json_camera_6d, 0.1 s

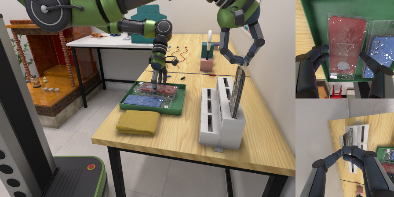R 240 -97 489, 27 88 39, -93 13 35, 0, tips 0 -9 145, 12 2 139, -12 2 139. L 50 -57 860, 4 88 47, -38 45 -81, 76, tips 0 47 145, 12 -47 147, -12 -47 147. Base. Camera 1203, -4 -88 -47
{"right": {"position": [0.240, -0.097, 0.489], "rotation": [-0.258, 0.456, -0.852, -0.928, 0.129, 0.350], "gripper": 0.000, "thumb": [0.000, -0.009, 0.145], "index": [0.012, 0.002, 0.139], "middle": [-0.012, 0.002, 0.139]}, "left": {"position": [0.050, -0.057, 0.860], "rotation": [0.926, 0.149, -0.348, -0.376, 0.451, -0.809], "gripper": 0.076, "thumb": [0.000, 0.047, 0.145], "index": [0.012, -0.047, 0.147], "middle": [-0.012, -0.047, 0.147]}, "base": [0.000, 0.000, 0.000]}

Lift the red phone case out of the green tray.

{"right": {"position": [0.240, -0.097, 0.489], "rotation": [-0.258, 0.456, -0.852, -0.928, 0.129, 0.350], "gripper": 0.001, "thumb": [0.000, -0.004, 0.142], "index": [0.012, -0.002, 0.137], "middle": [-0.012, -0.002, 0.138]}, "left": {"position": [0.049, -0.061, 0.858], "rotation": [0.926, 0.149, -0.348, -0.376, 0.451, -0.809], "gripper": 0.061, "thumb": [0.000, 0.039, 0.145], "index": [0.012, -0.042, 0.147], "middle": [-0.012, -0.042, 0.147]}, "base": [0.000, 0.000, 0.000]}
